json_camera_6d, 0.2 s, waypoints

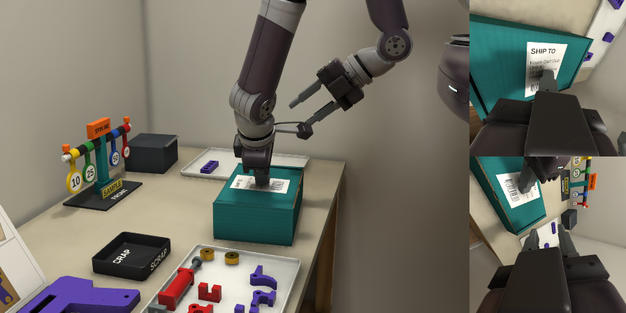R 142 -92 1064, -75 56 35, -63 -77 -10, 40. L 57 43 1041, 12 63 77, 17 -78 61, 0. Base. Camera 1276, 0 -95 -31
{"right": {"position": [0.142, -0.092, 1.064], "rotation": [-0.217, 0.298, -0.930, -0.627, -0.772, -0.102], "gripper": 0.040}, "left": {"position": [0.057, 0.043, 1.041], "rotation": [-0.979, -0.060, 0.196, 0.169, -0.776, 0.608], "gripper": 0.000}, "base": [0.000, 0.000, 0.000]}

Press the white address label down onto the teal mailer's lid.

{"right": {"position": [0.142, -0.092, 1.064], "rotation": [-0.216, 0.299, -0.929, -0.622, -0.776, -0.105], "gripper": 0.040}, "left": {"position": [0.057, 0.045, 1.042], "rotation": [-0.979, -0.057, 0.196, 0.167, -0.774, 0.610], "gripper": 0.003}, "base": [0.000, 0.000, 0.000]}
